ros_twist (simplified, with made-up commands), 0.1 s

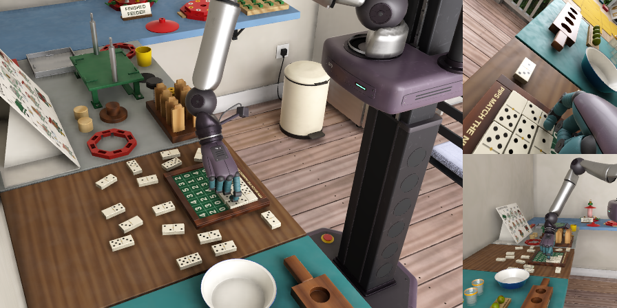R 447 0 21, 0 1 -100, 0 100 1, 33, tips 16 14 110, 16 78 109, 6 45 63, -10 42 56, -22 42 51. Base. Camera 910 896 869, -38 -72 -58, -89 45 3

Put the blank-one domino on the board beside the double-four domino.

twist: {linear: {x: 0.000, y: 0.000, z: 0.011}, angular: {x: 0.00, y: 0.00, z: 0.00}}
gripper: {position: 0.034}
thumb: {thumb_x: 0.000, thumb_y: 0.000, thumb_z: 0.000}
index: {index_x: 0.000, index_y: 0.000, index_z: 0.000}
middle: {middle_x: 0.000, middle_y: 0.000, middle_z: 0.000}
ring: {ring_x: 0.000, ring_y: 0.000, ring_z: 0.000}
little: {little_x: 0.000, little_y: 0.000, little_z: 0.000}
cmd_vel: {linear: {x: 0.000, y: 0.000}, angular: {z: 0.00}}
